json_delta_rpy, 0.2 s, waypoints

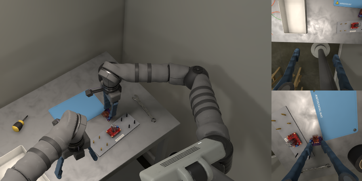R 557 -331 47, 0 0 -100, 92 -39 0, 32. L 415 26 231, 0 0 -100, -35 -94 0, 124. Camera -104 492 1542, 34 -52 -79, -79 -61 6

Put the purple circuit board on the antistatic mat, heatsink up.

{"right": {"position": {"x": -2.1, "y": -5.3, "z": -4.0}, "grip": 0.27}}
